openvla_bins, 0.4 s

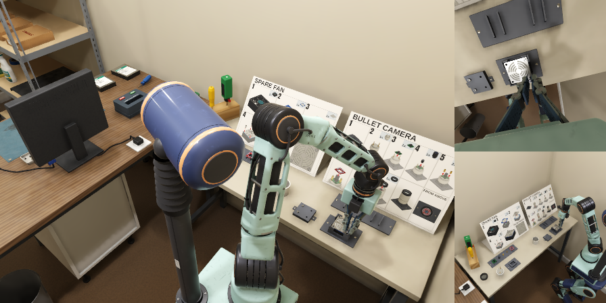R 406 249 1130, 1 75 66, 78 40 -47, 8. Base. Camera 1008, -1 -75 -66

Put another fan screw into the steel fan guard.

129 131 132 128 128 128 10 128 128 128
